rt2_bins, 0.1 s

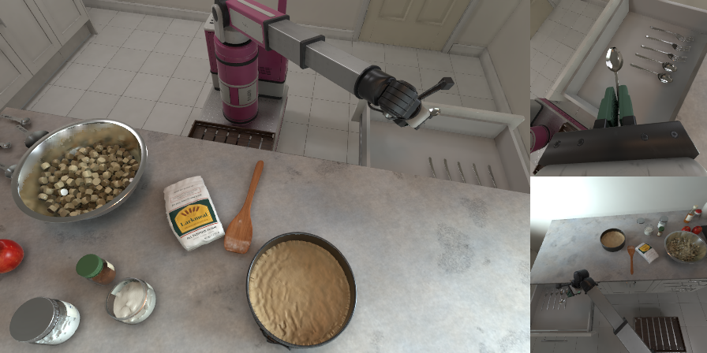R 578 723 257, -46 60 -65, 80 60 0, 6. Camera 1256 385 857, -54 -8 -84, -19 98 2

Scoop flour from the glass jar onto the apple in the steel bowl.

0 140 111 134 128 128 118 254
